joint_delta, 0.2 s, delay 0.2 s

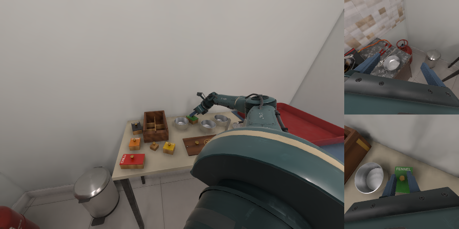R joints 50 87 -69 53 -48 45 -53, 440 -722 62, 64 0 -77, 0 -100 0, 29. L joints 67 130 -22 141 -77 56 15, 316 372 404, 86 11 -50, -11 -92 -38, 110. Torso joints 324. Base. Head -50 31. Camera 87 -69 495, 55 -66 -51, -77 -64 0

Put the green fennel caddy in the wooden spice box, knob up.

R491493497492514493487500 B500500500
